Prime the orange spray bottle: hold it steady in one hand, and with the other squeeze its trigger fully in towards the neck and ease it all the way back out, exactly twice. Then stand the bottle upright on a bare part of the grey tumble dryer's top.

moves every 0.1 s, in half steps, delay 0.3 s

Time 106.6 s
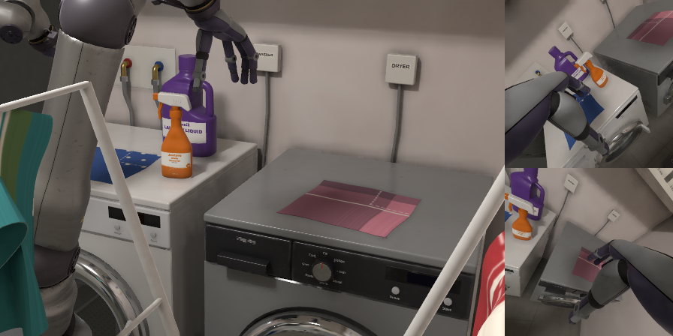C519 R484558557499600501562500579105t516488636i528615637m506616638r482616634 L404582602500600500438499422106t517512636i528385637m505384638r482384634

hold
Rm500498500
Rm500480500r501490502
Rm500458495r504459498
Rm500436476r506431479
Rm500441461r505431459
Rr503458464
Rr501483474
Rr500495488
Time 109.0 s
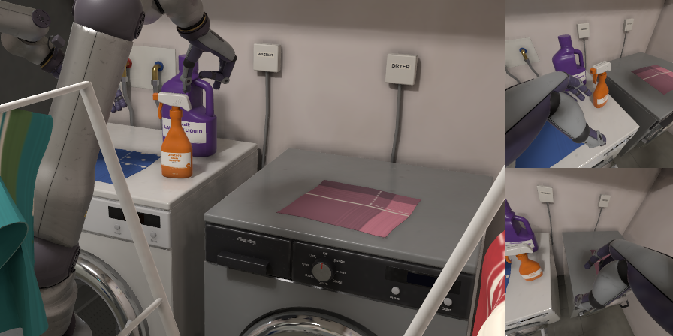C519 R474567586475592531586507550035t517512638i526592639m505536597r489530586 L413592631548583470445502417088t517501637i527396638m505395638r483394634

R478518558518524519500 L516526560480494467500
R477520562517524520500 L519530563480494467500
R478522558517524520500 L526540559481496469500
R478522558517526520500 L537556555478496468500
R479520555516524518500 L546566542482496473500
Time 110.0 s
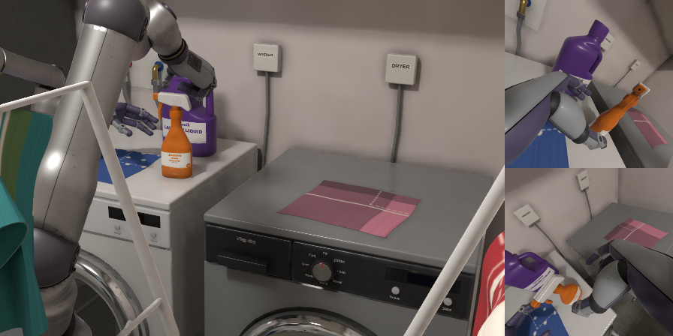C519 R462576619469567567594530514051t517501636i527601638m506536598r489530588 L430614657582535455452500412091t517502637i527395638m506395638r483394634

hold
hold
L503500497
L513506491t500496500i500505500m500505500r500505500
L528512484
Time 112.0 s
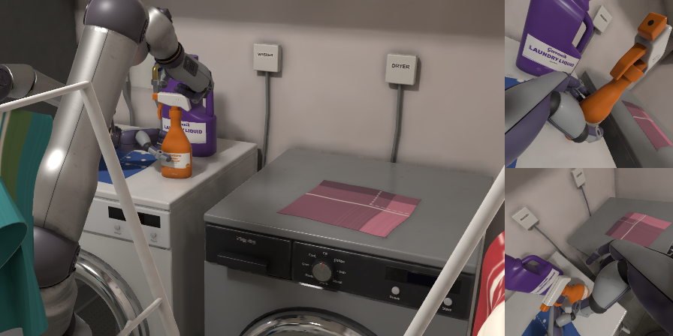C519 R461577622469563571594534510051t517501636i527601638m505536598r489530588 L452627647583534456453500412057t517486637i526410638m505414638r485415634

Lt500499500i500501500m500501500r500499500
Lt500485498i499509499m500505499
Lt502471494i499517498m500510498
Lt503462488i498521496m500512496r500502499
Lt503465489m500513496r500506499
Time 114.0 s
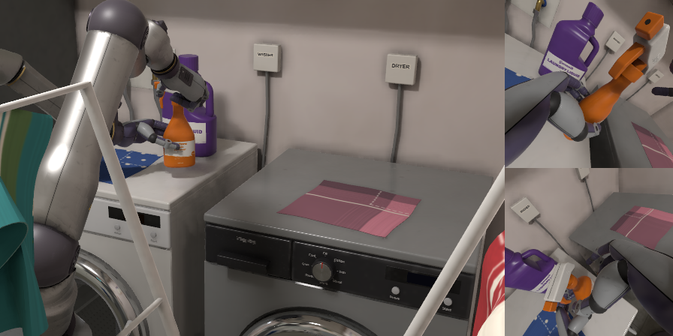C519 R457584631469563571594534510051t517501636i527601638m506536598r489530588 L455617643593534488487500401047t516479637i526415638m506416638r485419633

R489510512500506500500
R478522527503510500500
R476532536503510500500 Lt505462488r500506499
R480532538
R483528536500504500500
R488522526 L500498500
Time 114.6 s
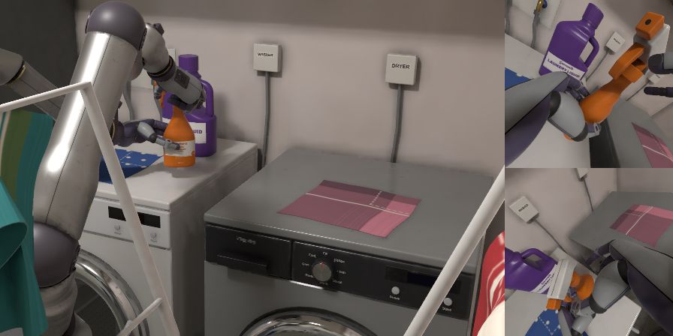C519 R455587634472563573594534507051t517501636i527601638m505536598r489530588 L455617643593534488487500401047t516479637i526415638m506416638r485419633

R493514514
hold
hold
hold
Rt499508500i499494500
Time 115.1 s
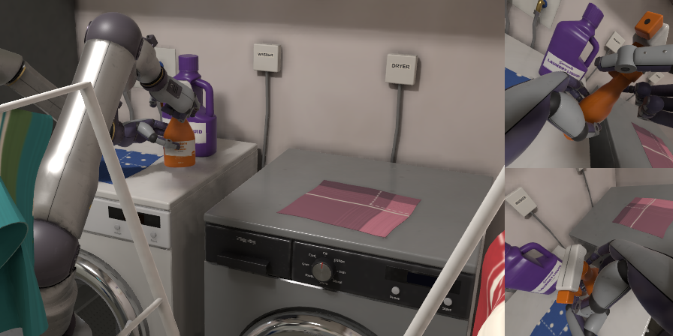C519 R451593642475562574594534504051t517501636i527601638m506536598r489530588 L455617643593534488487500401047t517479637i526415638m506416638r486419633

Rt500513500i499489500
Rt500514500i499488500
Rt500512500i499488500
Rt500500501i499488500
Rt500499500i500499500
Rt501514499i499487498m500499497r500500497
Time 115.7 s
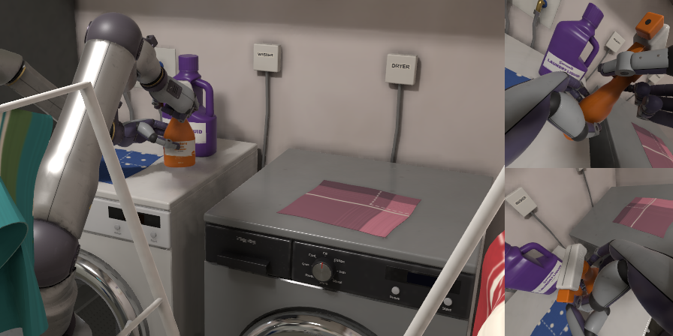C519 R451593642475562574594534504031t517514637i526589638m506536598r489530588 L455617643593534488487500401047t517479637i526415638m505416638r486419633

Rt503532494i498475494m500498495r500498495
Rt504541489i497463488m500498495
Rt504533490i497465488m500498495r500499495
Rt505528491i497460484m500498495r500499495
R497498500t507524492i497460484m500498495r500499495
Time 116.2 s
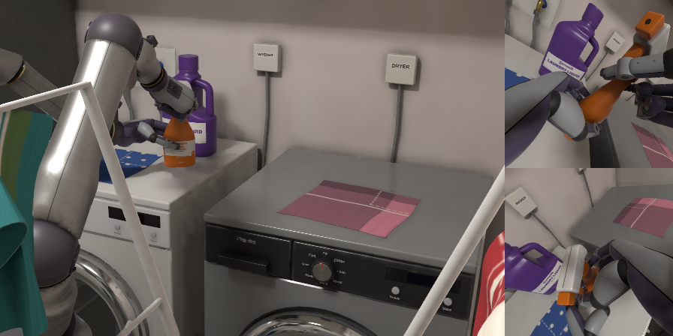C519 R451594642475562574594533504017t516525636i525583638m505535595r489529585 L455617643593534488487500401047t516479637i526415638m506416638r486419633

Rm500498495r500499495
Rt509525492m500499495r500499495
Ri497463485m500499495r500499495
Rt504513497i498480495m500500499r500500499 Lt506462488
Rt500500499i500499500m500500503r500501503
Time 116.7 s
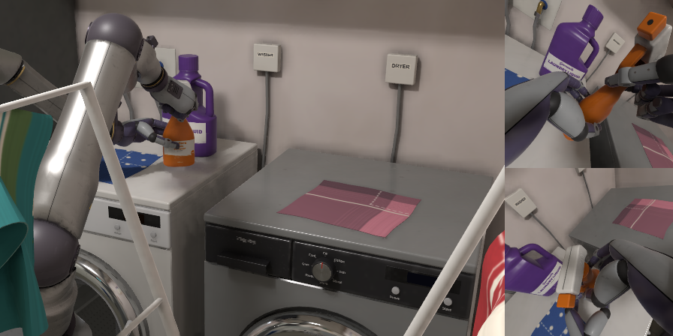C519 R452594642476563574594533503007t513532634i525579637m505532587r489528577 L455617643593534488488500401047t516479637i526415638m505416638r486419633

Rt500499500i500501500
Rt500498500i500501500
Rt502501500r500500501
Rt502502499i500496499
Rt504491501i500502500m500502504r500501504
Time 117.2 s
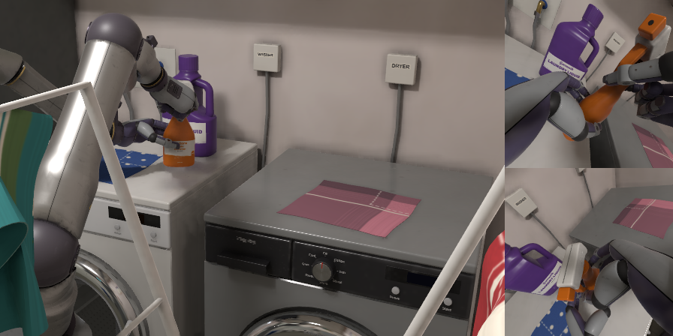C519 R451593642475562574594533504017t511526635i526587638m506532588r489528578 L455617643593535488487500401047t518479637i526415638m506417638r486420633

Rt506482501i501509500m500503507r500501507
Rt508479501i501511500m500504508r500502508
Rt506483500m500503506
Rt501496500i500501500m500502504r500501503
Rt499503500i500497500r500501502
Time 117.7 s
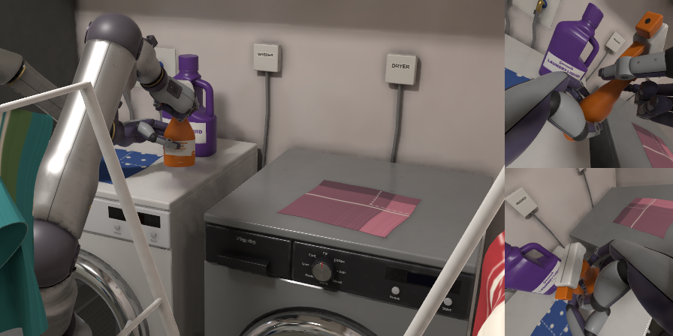C519 R451593642475562574594533504035t515512636i526594638m505534593r489529583 L455617643593535488487500401047t518479637i526415638m505417638r486420633

Lt503462488
Ri500498500m500500501
hold
hold
Rt500507500i500494500
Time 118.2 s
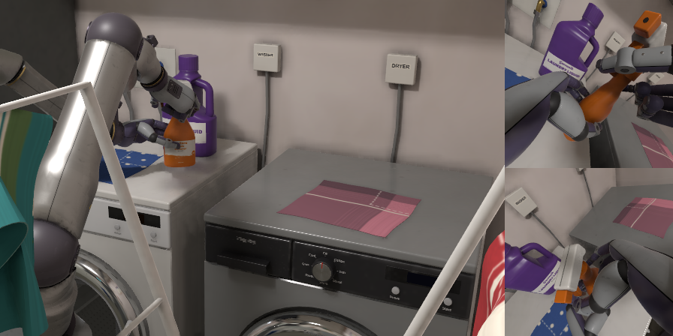C519 R451593642475562574594534504044t517506636i527596638m505536598r489531588 L455617643593534488487500401047t518479637i526415638m506417638r486420633

Rt500513501i499488500
Rt500514501i499488500
Rt500501500i499488500
Rt500504499i499494499m500500499
Rt502520497i499480496m500498496r500499496
Rt504537492i498468491m500498495r500498495
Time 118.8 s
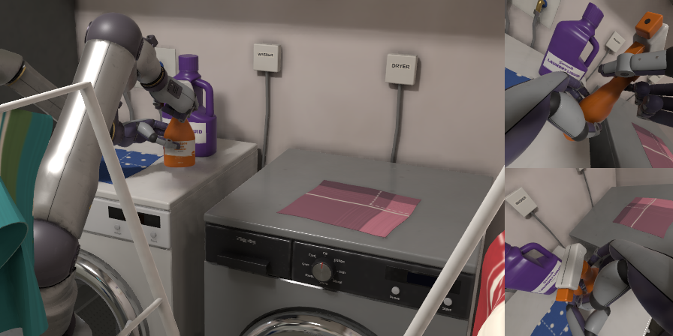C519 R451593642475562574594534504031t516514637i526587638m506536599r489531588 L455617643593535488487500401047t518479637i526415638m506417638r486420633

Rt504539490i497464488m500498495r500499495
Rt505534489i497461485m500498495r500499495
Rt506526492i497460484m500498495r500499495
Rm500498495r500499495
Rm500499495r500499495
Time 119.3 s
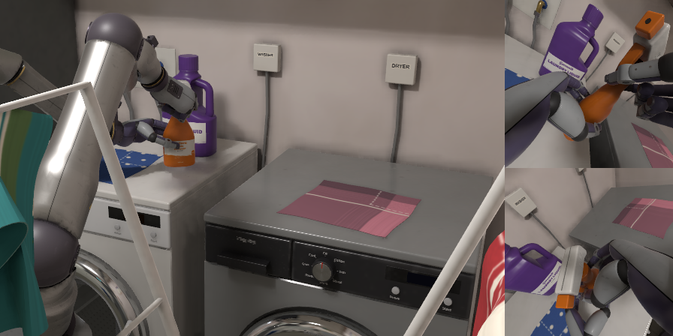C519 R452594642475562574594533503009t514531634i525580637m506534593r489529583 L455617643593534488487500401047t517479637i526415638m506417638r486420633

Rt508526491m500499495r500499495
Rt504514497i498480495m500500499r500500499
Rt501500500i500501500m500500503r500501503
Rt500499500i500501500r500501504
Rt500498500i500501500
Rt502501499i500497499
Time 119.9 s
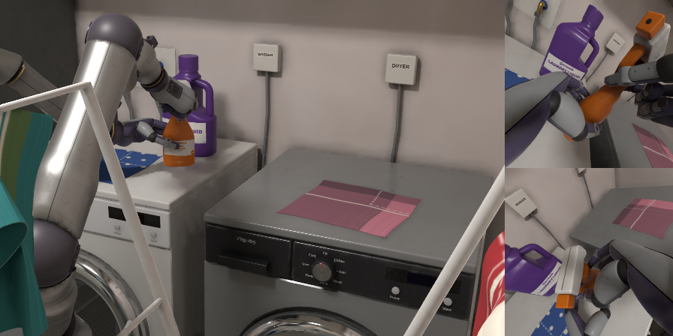C519 R452594642476563574595533503008t513531635i525580638m505532586r489528575 L455617643593535489488500401047t517479637i526415638m506417638r486420633

Rt502502499i500496499
Rt504493501i500502500m500502504r500500504
Rt506484501i501508500m500503507r500501506
Rt508481501i501511500m500503507r500501507
Rt506484500i501509500m500502505r500501505 Lt502462488i499521496r500504500
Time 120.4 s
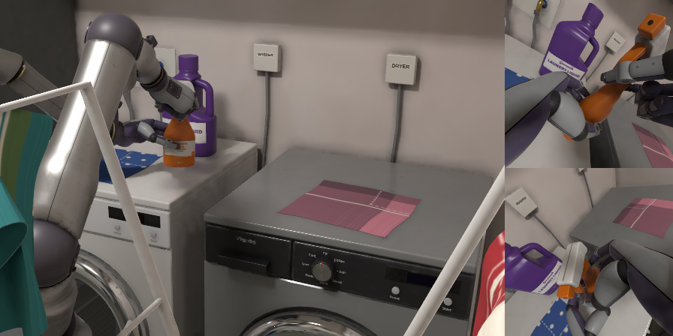C519 R451593642475562574594533504021t511522635i526589638m506532589r489529579 L455617643593535488487500401047t518479637i526415638m506417638r486420633

Rt501494500i500501500m500502503r500501503
Rt499502500r500501502
hold
Rm500500501 Lt504462488r500506499
Ri500499500
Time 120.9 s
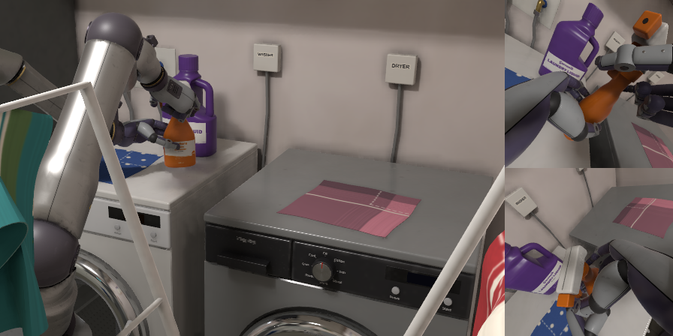C519 R451593642475562574594534504047t518503636i527597638m506536598r489530587 L455617643593534488487500401047t516479637i526415638m506416638r486419634

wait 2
R504488486t499496500i500505500
R510474468
R517458452
R522452439499496498500 L502498499
R530450427496488493500 L515498487500504500500
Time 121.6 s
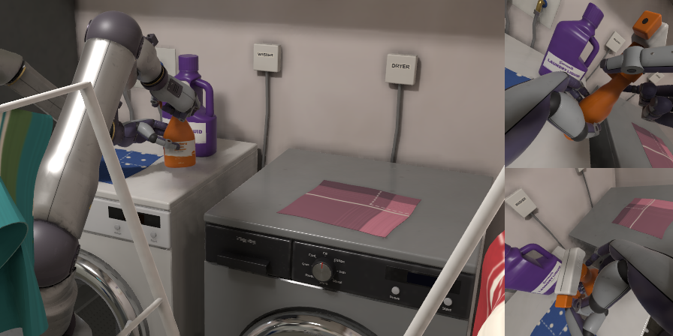C519 R452591638475562574594534504048t516503636i527599638m506536599r489531588 L455617643593534488487500401047t516479637i526415638m505416638r486419634

R538454421494482490500 L533498474500508500500
R542458417493476485500 L556496458500512500500t505462488r500507499
R542464417491472484500 L569498449500516500500
R541466418491472484500 L579498441500520500500
R544464416491472484500 L582498438500520500500
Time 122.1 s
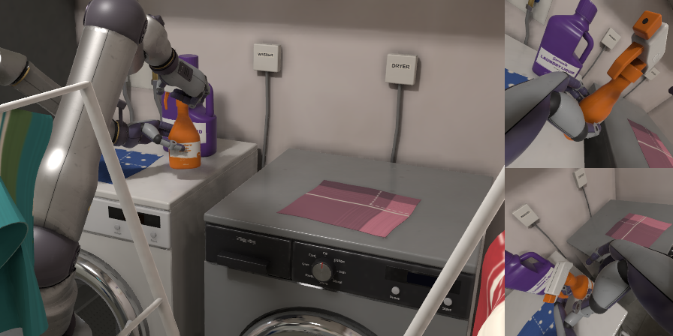C519 R461578618471567569595527515050t516502636i527601638m505536599r489531588 L462617638592534483482500402047t516479637i526415638m506416638r486419634

R542464417490470482500 L584496439502520499500
R544464416490470482500 L586496437500520500500
R542464417490470482500 L580496440500518500500
R541466418490472482500 L572496446501518502500
R536468428491474484500 L565498453500516500500
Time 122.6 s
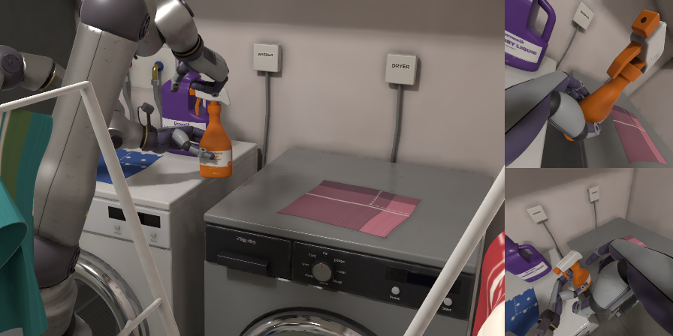C519 R471570597466576556592515536050t516502636i527601638m506536599r489531588 L482617622588534467465500406047t517479637i526415638m505416638r486420634

R534472435491476487500 L559500458500512500500
R527478448492480488500 L547514465500510500500
R519484460495486491500 L536526475500508500500
R509492479496492495500 L521532488500504500500
L509532495
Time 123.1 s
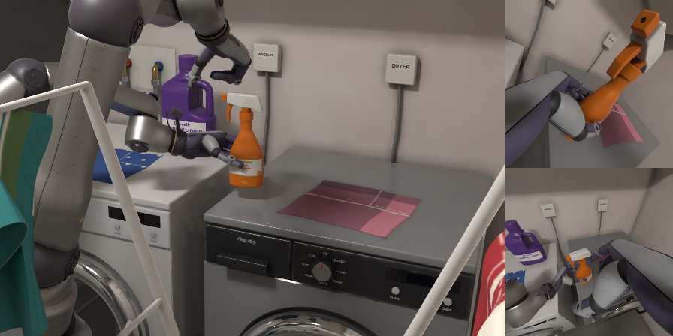C519 R481562576465585541581505558050t516502636i527601638m506536599r489531588 L501619606581535453450500413047t517479637i526415638m506416638r486420634

L500526500
L500518500
L500506500
hold
hold
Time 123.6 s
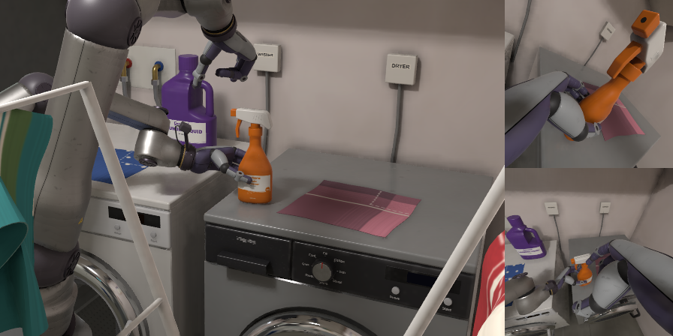C519 R483561573466586538579504561050t516502636i527601638m505536599r489531588 L504626604580535452449500414047t517479637i526415638m505416638r486420634

L500502500t502480496i499511498m500508498r500503499
Lt499500500i500501500m500499500r500499500
Lt500501500i500499500
Lt500501500i500498500m500498500r500498500
Lt500501500i500498500m500498500r500497500
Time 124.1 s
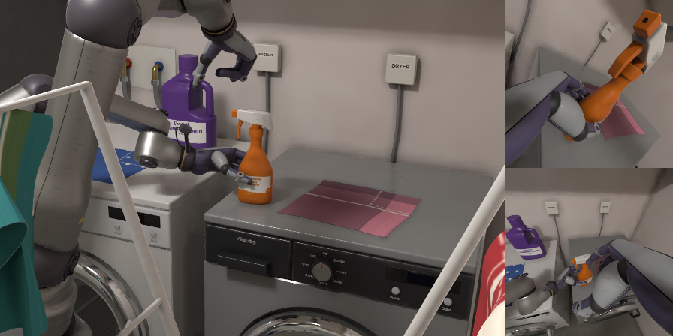C519 R483561573466586538579504561050t516502636i527601638m505536599r489531588 L504627604580535452449500414047t518480637i526415638m506416638r486420634

Lt500501500i500497500m500497500r500497500
Lt500509499i501492500m500492500r499490500
Lt499516499i501487500m500488500r499486500
Lt499518500i502484500m500484500r498482500
Li501487500m500487500r499486500
Li501494500m500493500
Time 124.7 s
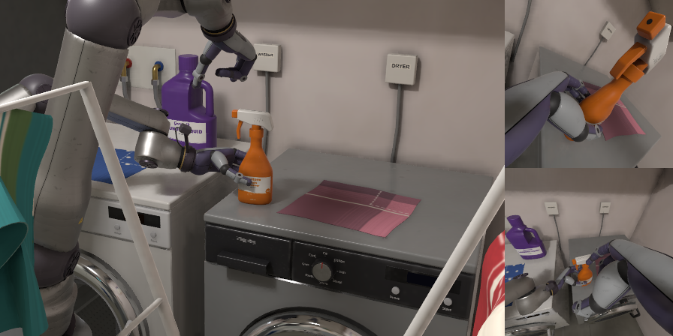C519 R483561573466586538579504561050t516502636i527601638m505536599r489531588 L504627604580535452449500414057t517484637i526410638m505411638r485414634

Li500499500
L494498502i500502500
L484494509
L469486519
L457480526
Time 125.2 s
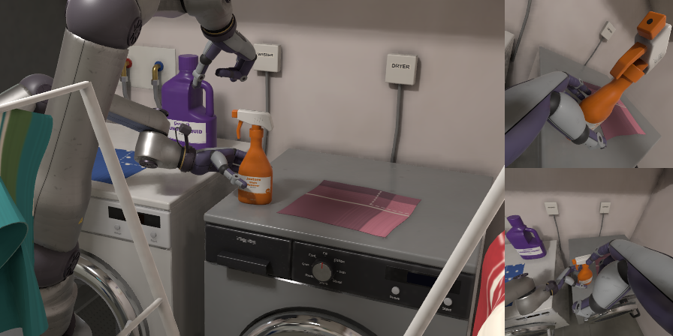C519 R483561573466586538579504561050t516502636i527601638m506536599r489531588 L504627604580535452449500414092t516503637i528394638m505395638r483395634

L445470534
L439458536
L439448536
L448448528
L457452523
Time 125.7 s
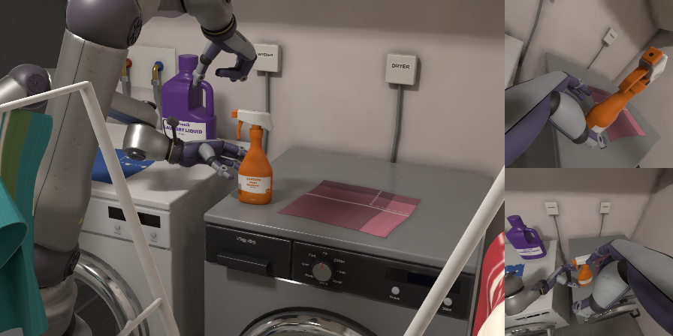C519 R483561573466586538579504561050t516502636i527601638m505536599r489531588 L493621611581534452449500414091t516503637i527395638m506395638r483395634

L470464517
L482478510
L491488505
L498498501
hold
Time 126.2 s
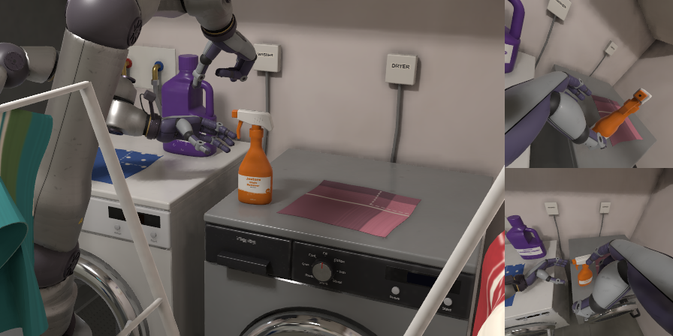C519 R483561573466586538579504561050t516502636i527601638m506536599r489531588 L482610618580535452449500414091t516503637i527395638m506395638r483395634

hold
hold
hold
hold
hold
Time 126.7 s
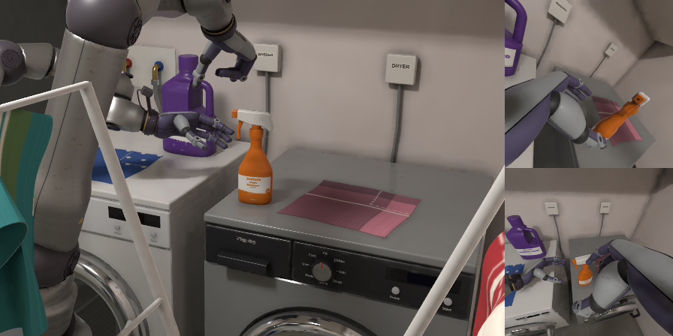C519 R483561573466586538579504561050t516502636i527601638m505536599r489531588 L481608618580535452449500414091t516503637i527395638m505395638r483395634

hold
hold
hold
hold
hold
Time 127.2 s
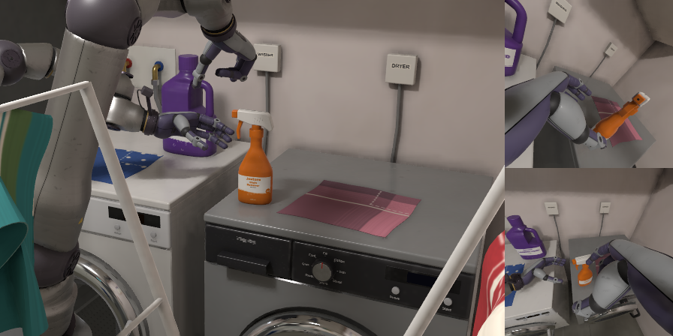C519 R483561573466586538579504561050t516502636i527601638m505536599r489531588 L481608618580535452449500414091t516503637i527395638m506395638r483395634

done
